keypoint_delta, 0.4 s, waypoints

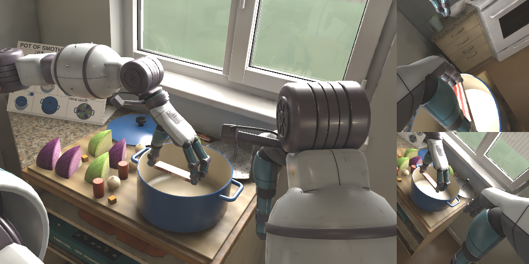R 143 377 462, 0 100 1, 11 -1 99, 119, tips 21 -14 152, 30 130 154, 6 130 154. L -19 502 712, 0 100 0, -89 0 45, 112, tips 22 10 153, 29 -121 154, 6 -123 154. Base. Camera 672, 4 48 88, 100 -9 0

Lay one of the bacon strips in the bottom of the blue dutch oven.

R500500500t500500500i500500500m500500500 L501567502512500493486501508t500491502i500506501m500503500 B500500500
